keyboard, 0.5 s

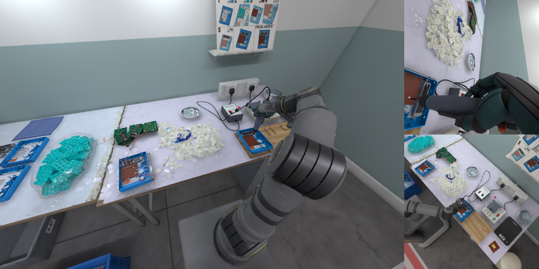R 280 388 515, 20 83 52, -92 -3 39, 30, tips 13 16 105, 20 58 105, 5 59 105. Base. Head -17 45. Camera 574, 0 71 71, 100 0 0

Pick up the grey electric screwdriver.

> a1 w4 k2 x15
